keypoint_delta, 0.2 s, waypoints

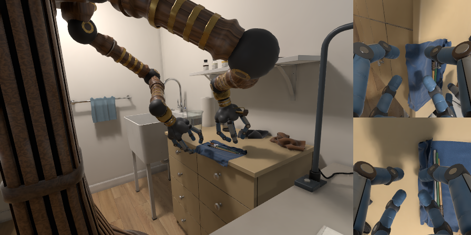R 274 282 859, 28 96 9, -93 24 29, 43, tips 0 -33 177, 30 0 177, 0 29 177, -29 0 177. L 64 316 902, 56 77 31, 13 -45 88, 66, tips 0 43 179, 43 0 179, 0 -43 179, -43 0 179. Base. Camera 494, -1 18 98, 100 7 0

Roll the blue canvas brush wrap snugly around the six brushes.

R496502493485504504520496493t500510496i489500495m500488495r511500495 L504483505494509496491505494t500501499i500500500m500500499r500500500
